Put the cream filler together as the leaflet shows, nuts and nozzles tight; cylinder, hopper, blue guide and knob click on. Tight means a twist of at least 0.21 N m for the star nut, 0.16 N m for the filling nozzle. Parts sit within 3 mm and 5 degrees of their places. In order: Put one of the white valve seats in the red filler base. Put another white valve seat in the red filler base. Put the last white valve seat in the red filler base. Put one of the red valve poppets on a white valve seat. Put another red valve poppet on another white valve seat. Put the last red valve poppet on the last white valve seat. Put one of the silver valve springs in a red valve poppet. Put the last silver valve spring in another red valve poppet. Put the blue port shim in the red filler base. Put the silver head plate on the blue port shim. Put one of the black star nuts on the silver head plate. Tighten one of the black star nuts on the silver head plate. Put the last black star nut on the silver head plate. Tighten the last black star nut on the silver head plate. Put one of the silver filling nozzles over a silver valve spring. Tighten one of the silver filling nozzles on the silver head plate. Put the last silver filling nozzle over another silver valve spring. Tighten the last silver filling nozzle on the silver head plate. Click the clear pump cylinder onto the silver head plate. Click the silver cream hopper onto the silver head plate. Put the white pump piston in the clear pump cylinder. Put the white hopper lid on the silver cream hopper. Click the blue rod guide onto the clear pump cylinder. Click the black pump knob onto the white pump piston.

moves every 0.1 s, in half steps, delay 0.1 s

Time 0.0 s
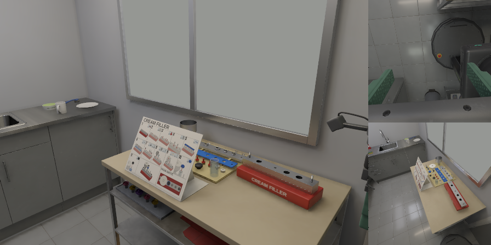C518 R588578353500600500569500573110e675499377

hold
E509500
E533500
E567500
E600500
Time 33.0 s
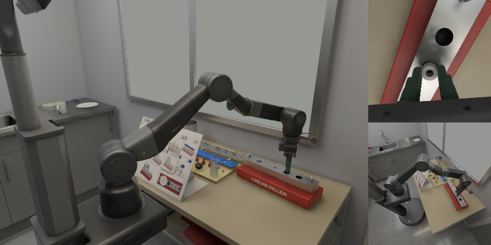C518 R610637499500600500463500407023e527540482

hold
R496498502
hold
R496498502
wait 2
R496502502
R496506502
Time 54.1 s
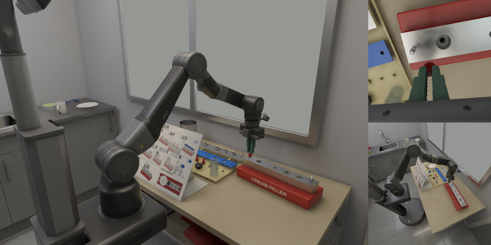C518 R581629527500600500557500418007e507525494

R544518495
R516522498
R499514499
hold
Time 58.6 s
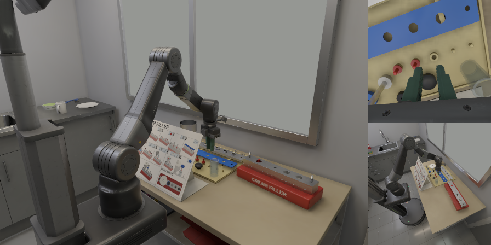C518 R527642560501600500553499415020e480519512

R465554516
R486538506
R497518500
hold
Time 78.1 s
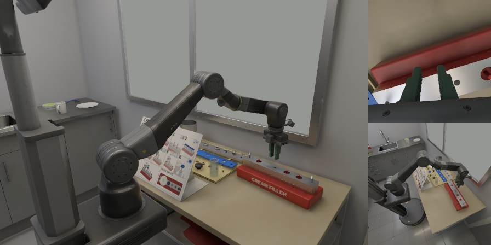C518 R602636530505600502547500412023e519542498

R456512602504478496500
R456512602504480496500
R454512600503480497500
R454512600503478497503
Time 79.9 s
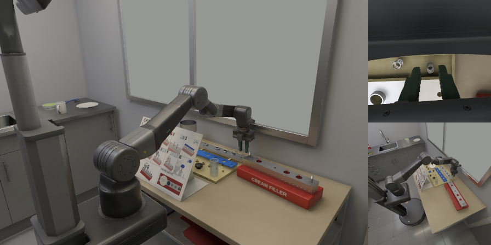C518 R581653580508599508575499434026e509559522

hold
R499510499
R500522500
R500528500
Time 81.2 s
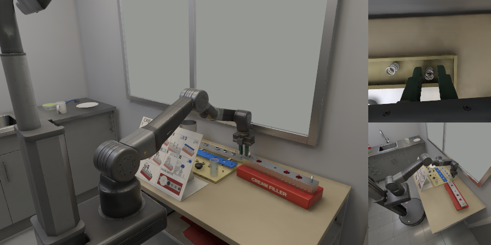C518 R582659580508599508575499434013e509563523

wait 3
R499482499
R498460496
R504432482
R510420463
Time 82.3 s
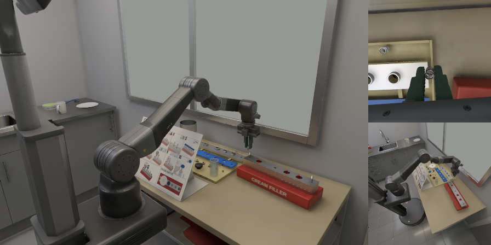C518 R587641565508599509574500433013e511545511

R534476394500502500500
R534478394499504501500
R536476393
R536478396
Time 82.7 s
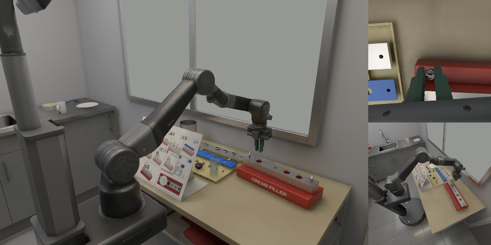C518 R595636542508599509573500432013e515537499

R534476394499502499500
R533476396499504499500
R533476396
R534478397500502500500
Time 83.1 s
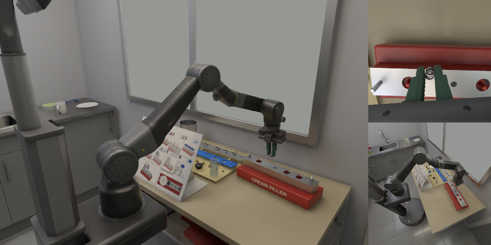C518 R602631520508599508572500431013e518532488

R533488404
R528498416499502501500
R516514446
R505524480
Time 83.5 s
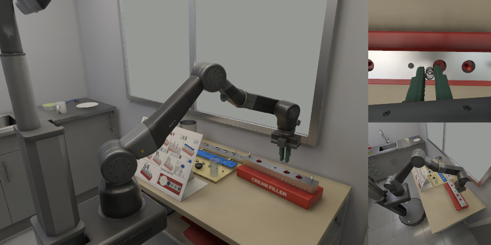C518 R609630501508599508571500430013e522532479

R499518499
hold
hold
hold
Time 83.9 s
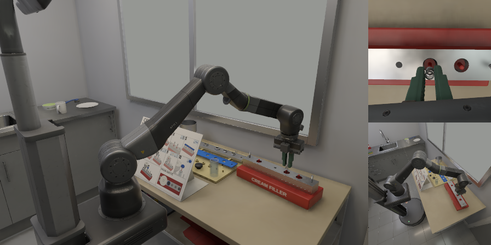C518 R610633500508599508571500430013e523533479

hold
hold
R496498502
hold
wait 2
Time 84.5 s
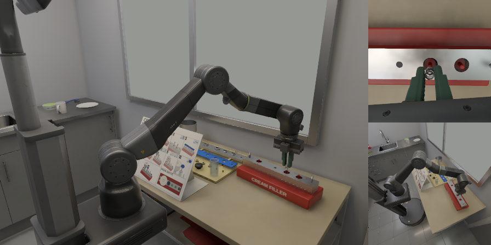C518 R610633500508599508571500430013e523533479

R497504500
R499510501
R499512501
R499512501
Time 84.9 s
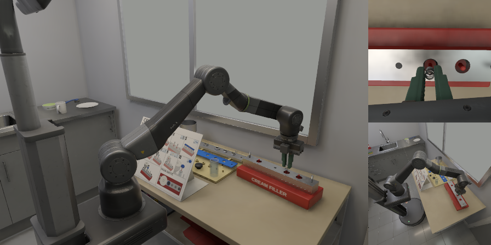C518 R610635500508599508571500430013e524534480

R499516499
R499520499
R499516499
R499510501501500499513
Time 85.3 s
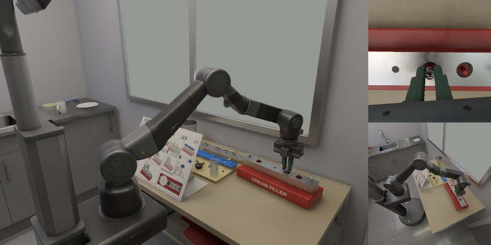C518 R610639500508599508571500430013e525536480

hold
R497500500
hold
hold
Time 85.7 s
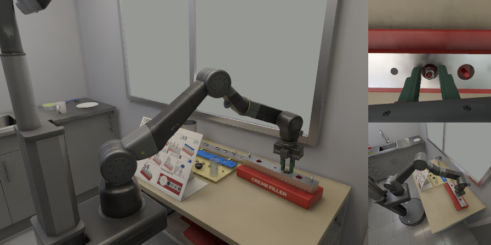C518 R610640500508599509571500430026e525536480

hold
R497482500
R496464504
R487454526
R476458554
R465482580500500497500
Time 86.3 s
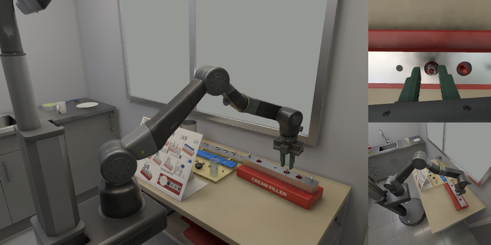C518 R609633504508599509571500430026e522533482

R460506594
R457518600501500499500
R457518600504500498500
R457516600
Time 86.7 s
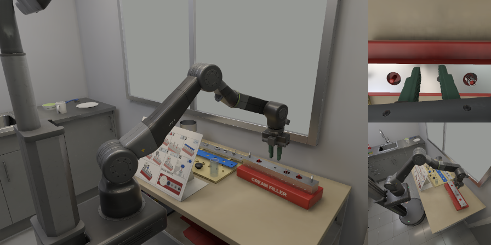C518 R601634524510599509571500430026e517533492

R456518599503500497500
R457518600
R459518599503500497500
R459518599
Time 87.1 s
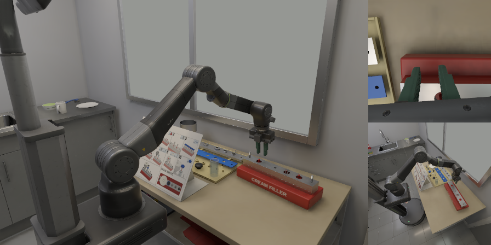C518 R592638545511599511571499430026e512537503

R457518597503500497500
R459518599
R459518599504500498500
R459518599
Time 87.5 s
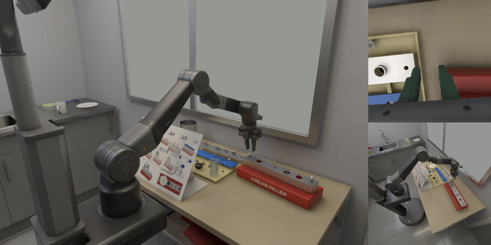C518 R584643567513598512571499429026e507544515

R459518596503500497500
R461524590
R467528579
R479530549503500500500
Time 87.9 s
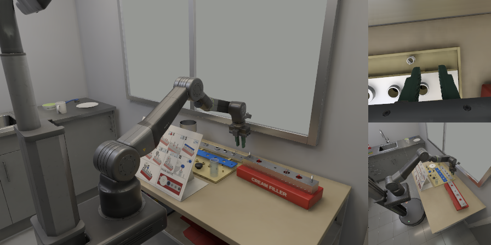C518 R575648587514598513571499429026e502554525

R491526519
R499516501
hold
hold
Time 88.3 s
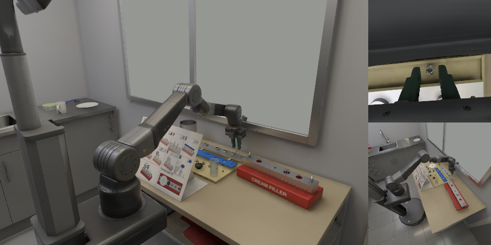C518 R574653592514598514571500429026e502557527

hold
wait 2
R501498496
hold
hold
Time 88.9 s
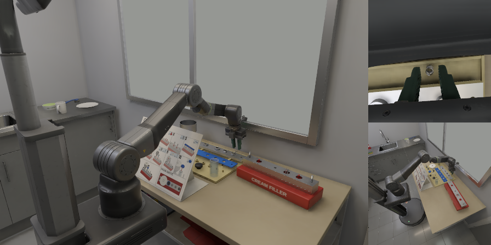C518 R574653592514598514571500429026e502557527

hold
R497510497
R496522499
R497528500
R499524499
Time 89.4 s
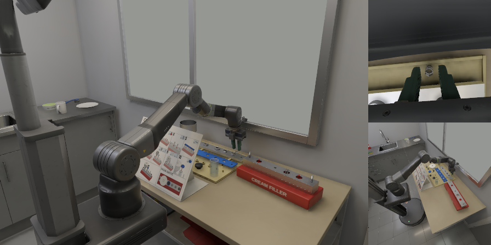C518 R574656592514598514571500429026e503560527

R500514497
hold
hold
R499498499500500500474
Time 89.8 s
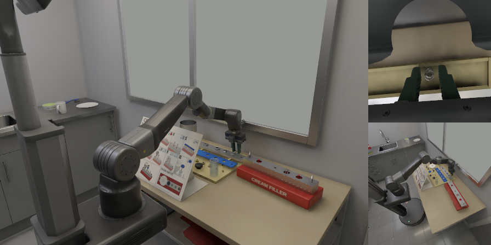C518 R574659592514598514571500429026e503561528

hold
hold
hold
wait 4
R500480497
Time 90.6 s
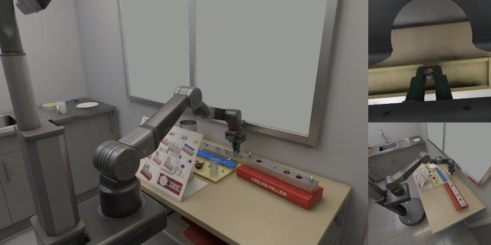C518 R574659592514598514571500429013e503561528

R500458494
R507432481
R515420461
R528432433
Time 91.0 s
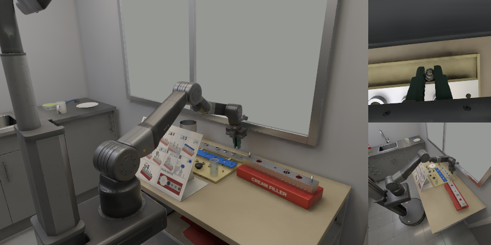C518 R575646588514598514571500429013e502552524

R539458410500498500500
R545474397
R547478396500498500500
R544480396
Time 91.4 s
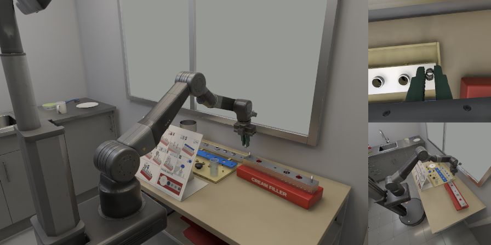C518 R584640568514598515572500430013e507541512

R544482396
R544482396499498499500
R546482397
R546482397499498501500
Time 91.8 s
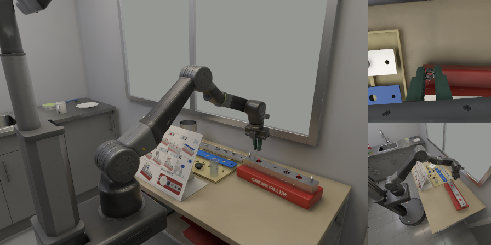C518 R594636546514598515573500431013e512535501

R546482397
R546482397500498500500
R543482397
R543480397
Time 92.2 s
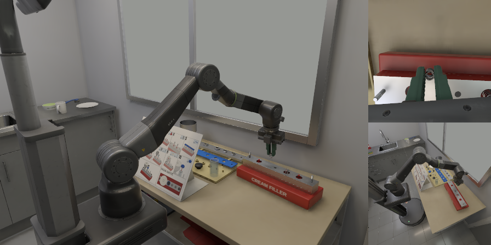C518 R604633523513598515573500432013e518532489

R544480398499498499500
R544480398
R541484399
R540492403500498500500
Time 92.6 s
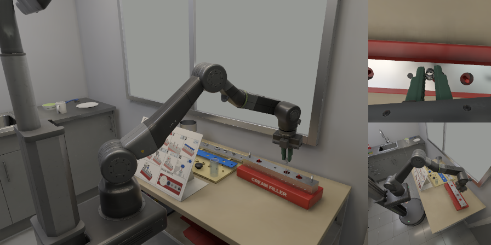C518 R614629502514598515574500433013e523532478

R536502416
R521516449
R507524481
R499518499
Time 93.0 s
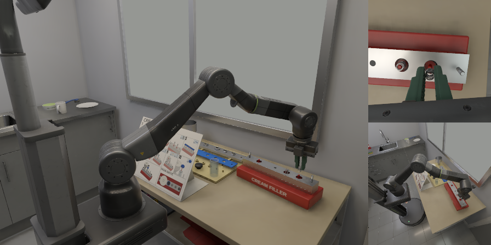C518 R619632490513598515575500434013e527535472

hold
hold
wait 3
R496498502
R494498503
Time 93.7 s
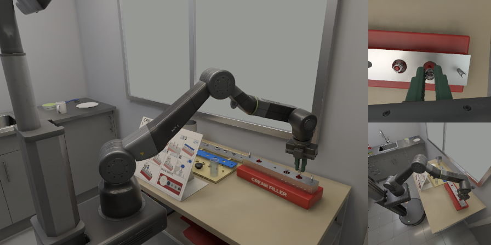C518 R619633490513598515575500434013e527536472

hold
hold
hold
R497504500
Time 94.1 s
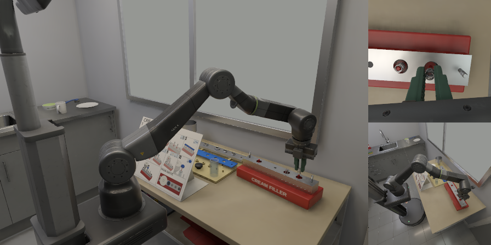C518 R619633490513598515575500434013e527536472

R497510500
R497512500
R497510500
R499516499
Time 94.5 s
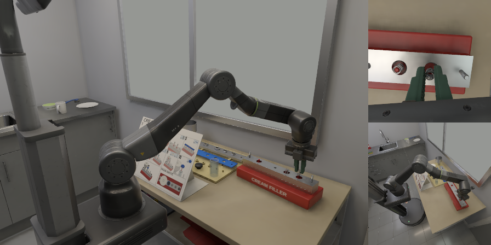C518 R619635490513598515575500434013e528537473

R499522499
R499518499
R499508499500500500513
R499502499
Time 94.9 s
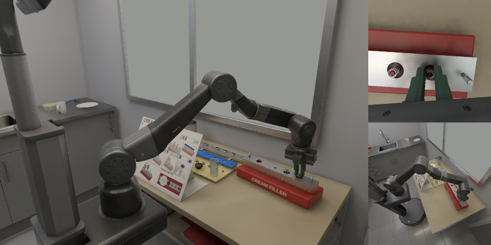C518 R619639490513598515575500434013e529539473

hold
hold
hold
hold
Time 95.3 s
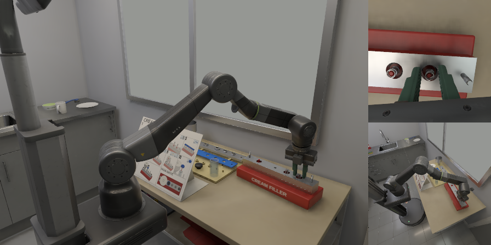C518 R620640490513598515575500434026e529539473

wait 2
R497480500
R494460503
R480434512500494500500
R460426525500484500506
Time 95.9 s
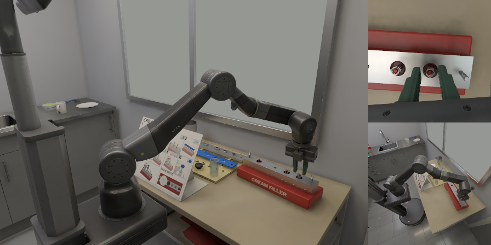C518 R618632491513598515576500435026e527535473

R436446544499474499500
R415480557500466500510
R407500566500462500500
R405504565500462500514
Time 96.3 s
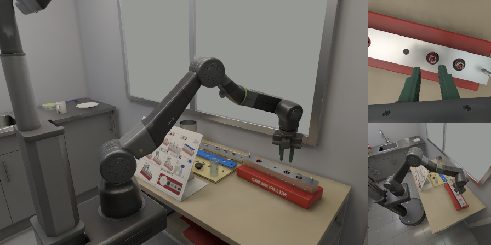C518 R602626502510598518589500454036e516524476

R407506566500462500500
R408508567499462501504
R410508569499462501500
R413506572499462501504
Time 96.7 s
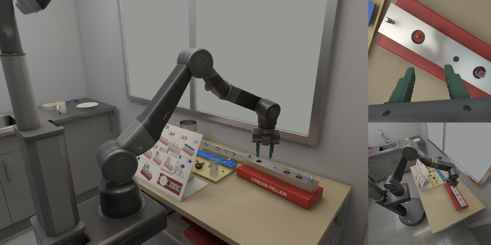C518 R583628516504598519598499481044e507518483

R416506571496462502500
R418506574496462502504
R423508576494462500500
R424508577494462500504
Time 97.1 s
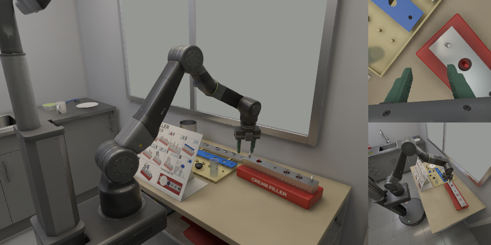C518 R566630532499599516600500509052e499516491

R427508580494462500500
R431508581494464497505
R436506582494464497500
R437506584494464497503
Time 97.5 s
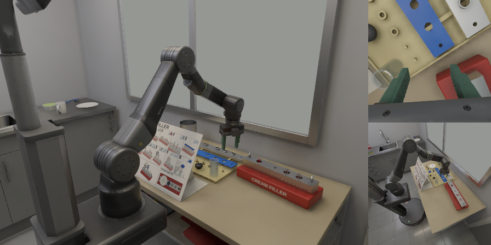C518 R552632550497599510593500536061e492518501

R440506586493462496500
R440510586491462495504
R443516586491464495500
R447528582493466496500
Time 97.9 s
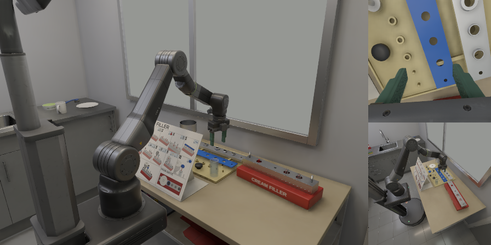C518 R539634569498600503580500560068e485523513

R458552565496472496500
R471570545498480496500
R485562522
R494540506500498500503
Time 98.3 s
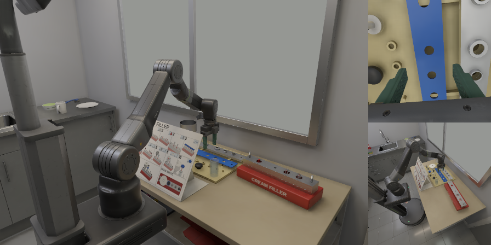C518 R533647580500600500570500572068e483533523

R498518496
R500506497
hold
hold
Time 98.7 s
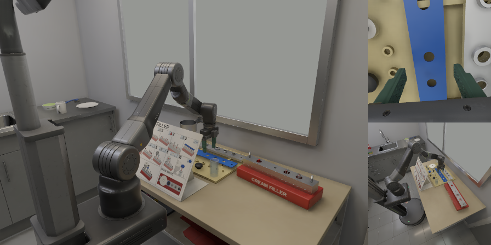C518 R532649580500600500570500572071e484534524

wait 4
R501498496
hold
R501498496
hold
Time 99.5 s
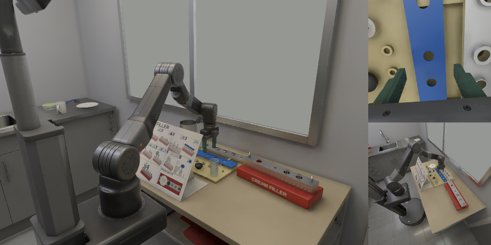C518 R533649579500600500570500572071e484534524

hold
R499510499
R497522497
R497534497
R499536499
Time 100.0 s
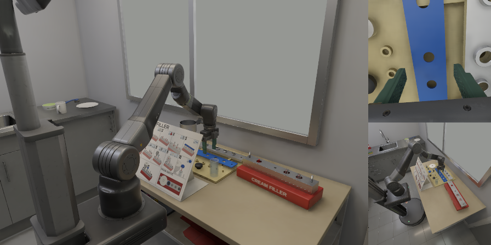C518 R533653579500600500570500572071e485537526

R500532500
R500524497
R500512497
hold
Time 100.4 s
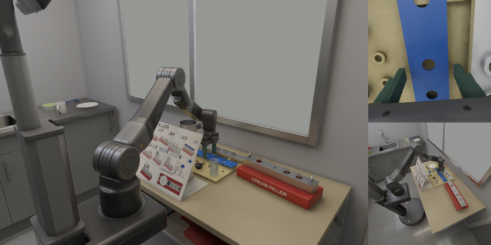C518 R533659579500600499570500572071e486540527

hold
R500498497500498500460
R500498497500498500460
R499498499500500500460
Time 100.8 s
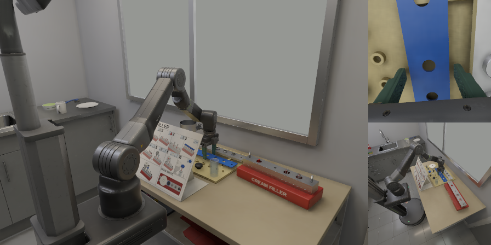C518 R533659579500600499569500572071e486540527

R499498499
R499498499501500499460
R500498497501500499490
R500498497500500500490
